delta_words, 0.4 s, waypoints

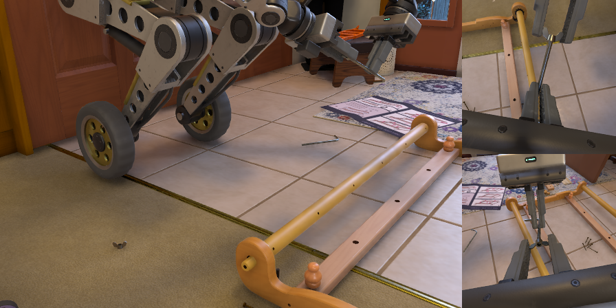R 235 188 995, 78 52 35, 53 -25 -81, 28. L 304 224 1028, -48 78 -40, -48 15 86, 5. Camera 535, -1 38 93, 100 3 0

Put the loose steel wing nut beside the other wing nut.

R left 2 up 2 tipnear 38 ccw 26 tipright 17 close 3 L up 1 near 1 tipaway 7 cw 4 tipleft 3 close 4
